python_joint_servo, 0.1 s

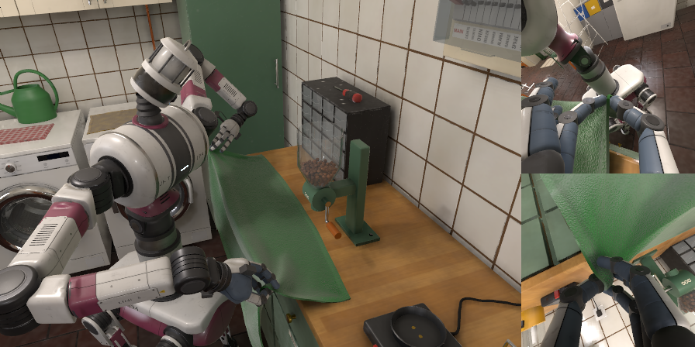R joints 93 69 98 113 -74 -45 -86, 588 -199 959, 35 66 -66, -60 70 38, 0, tips 0 -4 145, 23 -6 143, 0 13 149, -23 -6 143. L joints 62 143 78 126 -38 -94 -91, 31 389 961, -25 -86 -44, -75 46 -47, 2, tips 0 11 144, 23 -78 145, 0 -9 146, -23 -78 145. Torso joints 153. Camera 920 -774 1640, -43 76 -49, 88 47 -6
right.servo_j([1.621, 1.200, 1.710, 1.967, -1.293, -0.788, -1.498])
right.gripper.move(0.000)
right.move_thumb(0.000, -0.004, 0.145)
right.move_index(0.023, -0.006, 0.143)
right.move_middle(0.000, 0.013, 0.149)
right.move_ring(-0.023, -0.006, 0.143)
left.servo_j([1.074, 2.499, 1.366, 2.194, -0.666, -1.641, -1.595])
left.gripper.move(0.002)
left.move_thumb(0.000, 0.011, 0.144)
left.move_index(0.023, -0.078, 0.145)
left.move_middle(0.000, -0.009, 0.146)
left.move_ring(-0.023, -0.078, 0.145)
torso.move(0.153)

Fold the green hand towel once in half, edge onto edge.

right.servo_j([1.621, 1.204, 1.711, 1.968, -1.287, -0.791, -1.503])
right.move_thumb(0.000, 0.010, 0.138)
right.move_middle(0.000, -0.002, 0.143)
right.move_ring(-0.023, -0.005, 0.144)
left.servo_j([1.073, 2.497, 1.360, 2.192, -0.666, -1.645, -1.598])
left.gripper.move(0.000)
left.move_thumb(0.000, 0.006, 0.142)
left.move_index(0.023, -0.077, 0.145)
left.move_middle(0.000, 0.000, 0.142)
left.move_ring(-0.023, -0.079, 0.145)
